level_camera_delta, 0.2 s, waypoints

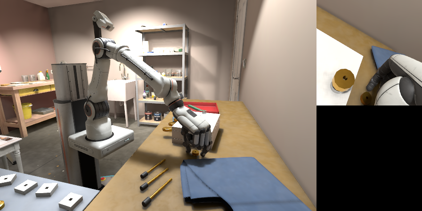R 149 363 672, 0 100 0, 83 0 -56, 23, tips 21 35 177, 22 98 178, 9 62 105, -14 57 94, -30 56 85. Base. Camera 385, 0 24 97, 100 2 0

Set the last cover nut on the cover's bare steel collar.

R500500500500500500495t500505500i499497500m500500500r500500500l500500499 B500500500
